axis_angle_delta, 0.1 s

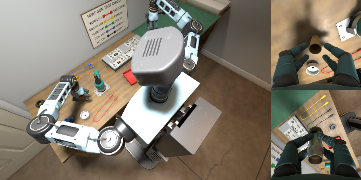R 477 -476 302, 0 0 -100, -84 54 0, 7, tips 19 -12 129, 19 11 129, -19 11 129, -19 -12 130. L 523 201 69, 0 0 -100, -47 -88 0, 40, tips 19 28 131, 19 -28 131, -19 -28 131, -19 27 131. Base. Camera -34 214 887, 35 -35 -87, -72 -70 -1

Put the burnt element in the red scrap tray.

right position: 0.0 0.0 0.0; rotation: -0.99 -0.14 0.07 0.1; gripper: 0.0; thumb: -0.1 0.9 -0.4; index: 0.3 -1.7 -0.8; middle: 0.3 -1.6 -0.8; ring: 0.3 1.8 -0.9
left position: 0.1 0.0 4.1; gripper: 2.7; thumb: 0.0 -0.4 0.0; index: 0.0 0.6 -0.1; middle: 0.0 0.6 -0.1; ring: 0.0 -0.6 -0.1
base: 0.0 0.0 0.0
